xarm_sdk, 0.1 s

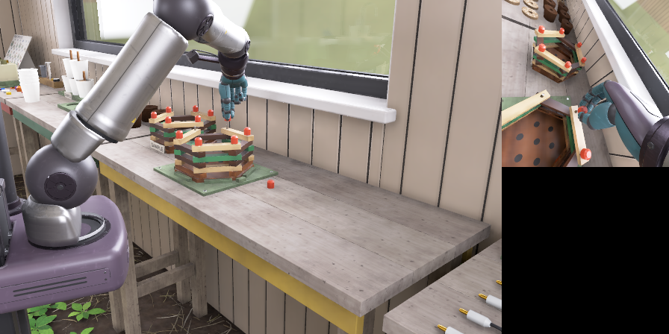R 491 392 145, 0 3 -100, 31 95 3, 9, tips 16 39 124, 23 64 125, 3 61 125, -10 40 66, -22 39 60. Base. Camera 91 -819 422, 34 88 -32, 93 -36 -1
arm.set_servo_cartesian([491.2, 392.3, 144.6, 178.4, -0.7, 162.1])
arm.set_gripper_position(78)
arm.move_thumb(15.6, 38.8, 124.1)
arm.move_index(22.7, 64.3, 125.4)
arm.move_middle(3.0, 60.9, 124.8)
arm.move_ring(-10.0, 39.8, 66.3)
arm.move_little(-21.6, 39.2, 59.7)
base.move(0.0, 0.0, 0.0)

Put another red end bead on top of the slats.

arm.set_servo_cartesian([491.6, 398.5, 141.7, 178.2, -0.6, 162.0])
arm.set_gripper_position(0)
arm.move_thumb(15.7, 52.1, 119.4)
arm.move_index(21.9, 57.4, 123.5)
arm.move_middle(3.7, 55.0, 122.6)
arm.move_ring(-10.1, 40.4, 66.3)
arm.move_little(-21.4, 39.3, 59.7)
base.move(-0.1, 0.0, 0.0)
